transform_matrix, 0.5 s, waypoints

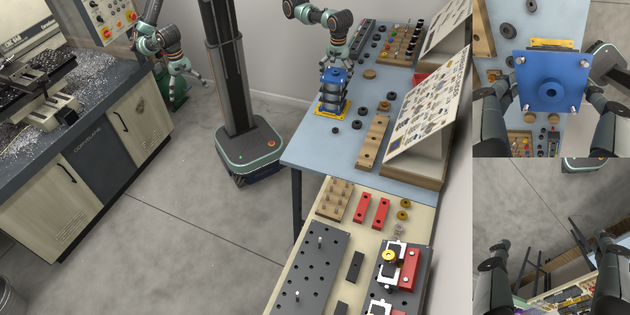R 437 -362 1097, 12 2 -99, 0 100 2, 126, tips 0 -75 146, 12 74 147, -12 74 147. L 611 232 1023, 0 0 -100, -81 -59 0, 97, tips 0 57 146, 12 -56 147, -12 -56 147. Base. Camera 1553 -525 1866, -65 17 -74, 41 90 -15
right matrix: -0.993 -0.003 0.116 0.437 0.000 1.000 0.024 -0.362 -0.116 0.024 -0.993 1.097; gripper: 0.126; thumb: 0.000 -0.075 0.146; index: 0.012 0.074 0.147; middle: -0.012 0.074 0.147
left matrix: 0.593 -0.805 -0.001 0.611 -0.805 -0.593 0.004 0.232 -0.004 -0.001 -1.000 1.023; gripper: 0.097; thumb: 0.000 0.057 0.146; index: 0.012 -0.056 0.147; middle: -0.012 -0.056 0.147
base: 0.000 0.000 0.000

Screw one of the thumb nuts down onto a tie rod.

right matrix: -0.993 -0.002 0.118 0.438 0.000 1.000 0.017 -0.362 -0.118 0.017 -0.993 1.097
left matrix: 0.593 -0.805 -0.003 0.611 -0.805 -0.593 0.004 0.232 -0.005 0.000 -1.000 1.034; gripper: 0.108; thumb: 0.000 0.064 0.146; index: 0.012 -0.061 0.147; middle: -0.012 -0.062 0.147
base: 0.001 0.000 0.000
